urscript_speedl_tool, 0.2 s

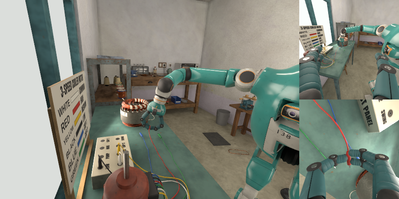R 6 336 600, -30 95 -4, -94 -29 17, 3, tips 0 -12 129, 12 7 131, -12 9 131. L 421 98 156, -50 7 86, 87 3 50, 126, tips 0 75 145, 12 -74 147, -12 -74 147. Camera 405, 1 29 96, 100 -3 0

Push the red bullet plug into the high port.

speedl(in_tool([0.104, 0.128, -0.063, -0.61, 0.78, 0.25]), a=5) # right
rq_move(255) # right
set_thumb([0.000, 0.000, 0.003]) # right
set_index([0.000, 0.000, 0.005]) # right
set_middle([0.000, 0.000, 0.005]) # right
speedl(in_tool([0.000, 0.000, 0.000, 0.00, 0.00, 0.00]), a=5) # left
rq_move(0) # left
set_thumb([0.000, 0.000, 0.000]) # left
set_index([0.000, 0.000, 0.000]) # left
set_middle([0.000, 0.000, 0.000]) # left
